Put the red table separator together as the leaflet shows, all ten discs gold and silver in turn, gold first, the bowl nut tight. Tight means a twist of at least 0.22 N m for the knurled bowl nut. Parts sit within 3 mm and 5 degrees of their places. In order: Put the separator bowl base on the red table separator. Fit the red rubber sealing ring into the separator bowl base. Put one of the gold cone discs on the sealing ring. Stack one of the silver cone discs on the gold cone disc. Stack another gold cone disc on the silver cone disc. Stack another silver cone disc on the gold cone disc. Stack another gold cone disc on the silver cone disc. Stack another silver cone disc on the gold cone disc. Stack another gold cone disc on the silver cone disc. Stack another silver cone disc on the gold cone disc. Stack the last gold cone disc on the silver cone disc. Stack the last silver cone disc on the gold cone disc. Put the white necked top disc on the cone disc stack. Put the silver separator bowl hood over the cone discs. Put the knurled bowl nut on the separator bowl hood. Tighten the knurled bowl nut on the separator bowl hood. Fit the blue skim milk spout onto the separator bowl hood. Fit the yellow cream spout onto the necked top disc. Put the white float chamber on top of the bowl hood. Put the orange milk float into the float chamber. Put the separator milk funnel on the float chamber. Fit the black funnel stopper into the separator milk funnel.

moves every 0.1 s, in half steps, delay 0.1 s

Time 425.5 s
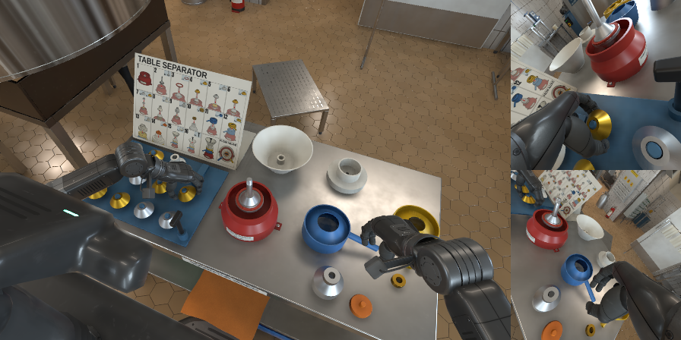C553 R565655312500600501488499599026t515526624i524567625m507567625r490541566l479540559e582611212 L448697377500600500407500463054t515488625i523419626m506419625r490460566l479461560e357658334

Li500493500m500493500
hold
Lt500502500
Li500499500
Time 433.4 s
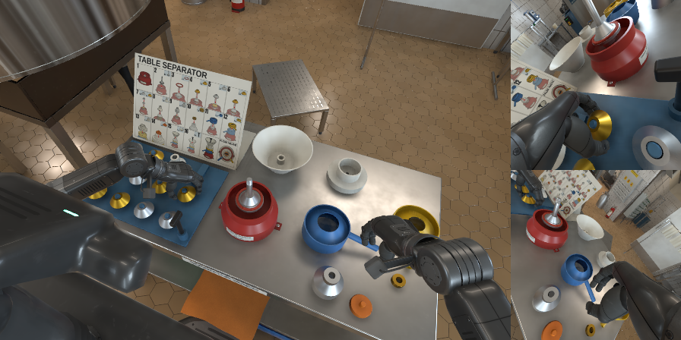C553 R565655312500600501488499599026t515526624i524567625m507567625r490541566l479540559e582611212 L448697378499600500407499463055t515489625i523418626m506419626r490460566l479461559e358658334

Li500501500r500500498
Lt500501500i500498500m500498500r500500499
Lt500505500i500494500m500494500r500500501l500500501
Lt500507500i500493500m500492500r500500502
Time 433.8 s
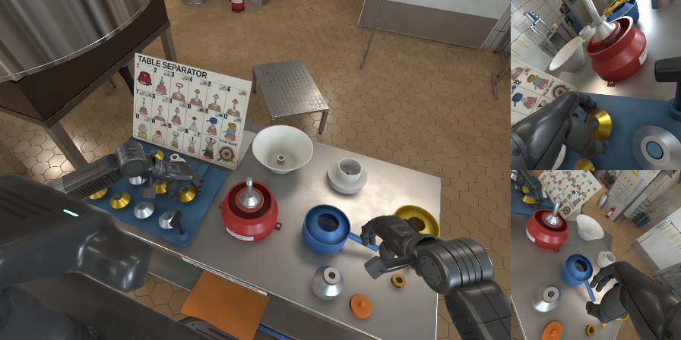C553 R565655312500600501488499599026t515526624i524567625m507567625r490541566l479540559e582611212 L448697378499600500407499463055t515488625i523418626m506418626r490460564l478461558e358658334

Li500495500
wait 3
Lt500497500i500503500m500504500
Lt500496500i500504500m500505500
L500498500m500505500
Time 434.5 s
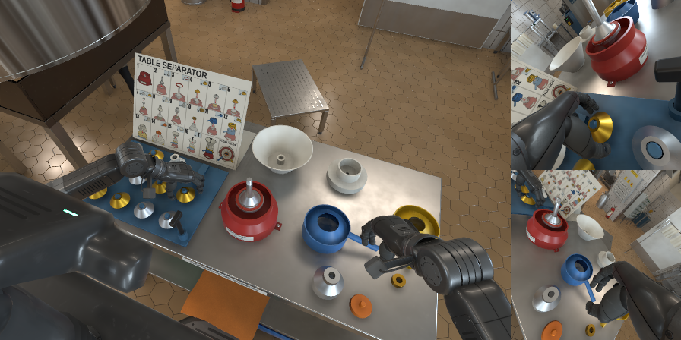C553 R565655312500600501488499599026t515526624i524567625m507567625r490541566l479540559e582611212 L448697378499600500407499463068t515495625i523412626m506411626r490460566l478461559e358658334

Lt500497500i500504500m500504500
Lt500497500
Lt500497500
Lm500502500l501500500
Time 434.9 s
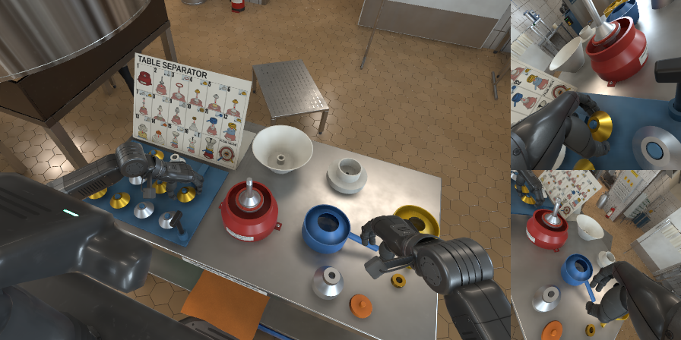C553 R565655312500600501488499599026t515526624i524567625m507567625r490541566l479540559e582611212 L448697378499600500407499463057t515490625i523418626m506418626r490460566l478461559e358658334

Lt500501500m501500500
Lt500499500i500501500m500501500
Lt500498500r500500498l500500499
Lt500500499m500500499r500499500l500500501
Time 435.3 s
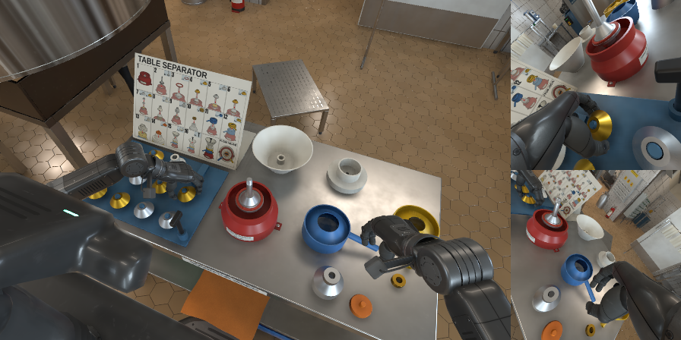C553 R565655312500600501488499599026t515526624i524567625m507567625r490541566l479540559e582611212 L448697378499600500407499463056t515489625i523418626m506419626r490460566l479461559e358658334

Lt500499500m500499500r500500501l500500501
Lr500500501
hold
hold
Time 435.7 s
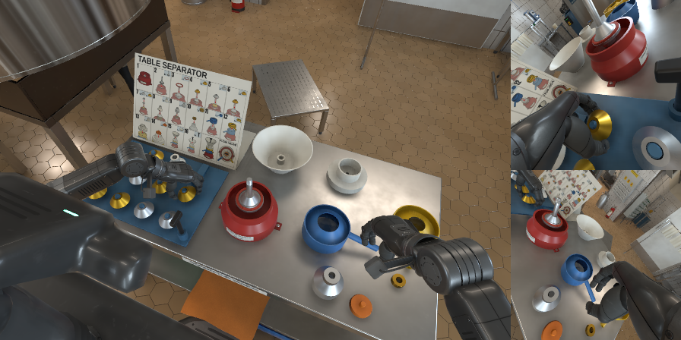C553 R565655312500600501488499599026t515526624i524567625m507567625r490541566l479540559e582611212 L448697378499600500407499463054t515488625i523419626m506418626r490460566l479461560e358658334

hold
Lt500505500i500495500m500495500
Lt500508500i500492500m500493500
hold
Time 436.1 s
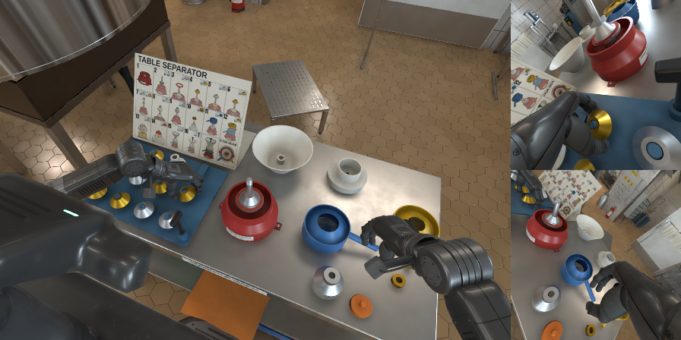C553 R565655312500600501488499599026t515526624i524567625m507567625r490541566l479540559e582611212 L448697378499600500407499463056t515489625i523418626m506417626r490460566l479461560e358658334

hold
hold
hold
L498478501
L500456500
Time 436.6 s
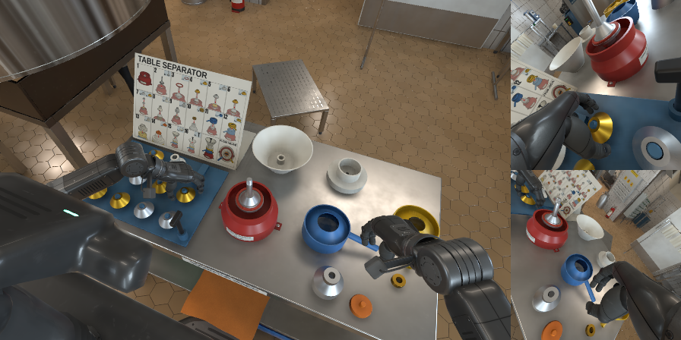C553 R565655312500600501488499599026t515526624i524567625m507567625r490541566l479540559e582611212 L448697378499600500407499463069t515495625i523411626m506412626r490460566l479461560e358658334

L501450502
L500458500
L498474501
L498490501
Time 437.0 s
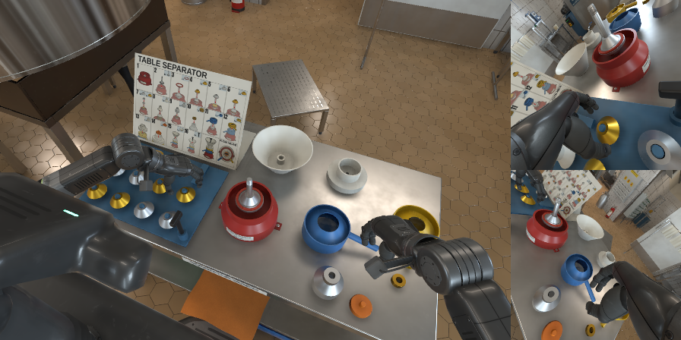C553 R565655312500600501488499599026t515526624i524567625m507567625r490541566l479540559e582611212 L448689378499600500407500462069t515495625i523411626m506412626r490460566l479461560e358656336

hold
hold
L500512500
L500526500
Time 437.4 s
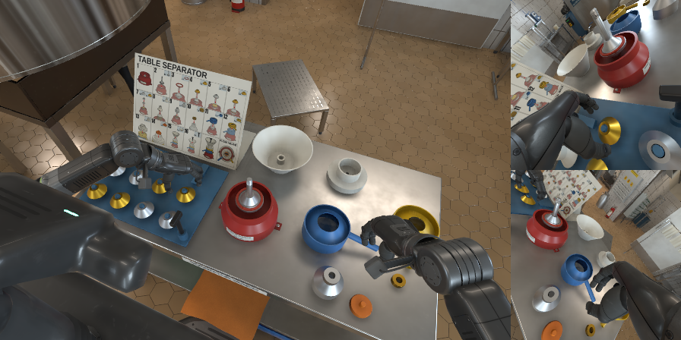C553 R565655312500600501488499599026t515526624i524567625m507567625r490541566l479540559e582611212 L448687378499600500407499462069t515495625i523411626m506412626r490460566l479461560e358655337

L497534499499500498500
L497534499
L498532501
L500526500
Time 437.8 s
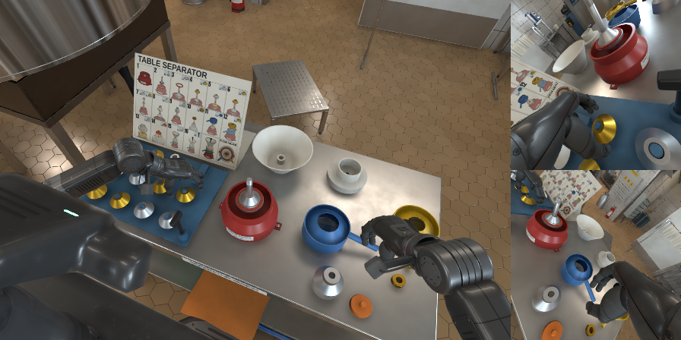C553 R565655312500600501488499599026t515526624i524567625m507567625r490541566l479540559e582611212 L448694378500600499407500462069t515495625i523411626m506412626r490460566l479461560e357657335

L500514500
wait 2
Lt500499500i500501500m500503500
L497498499t500496500i500503500m500505500
Lm500505500
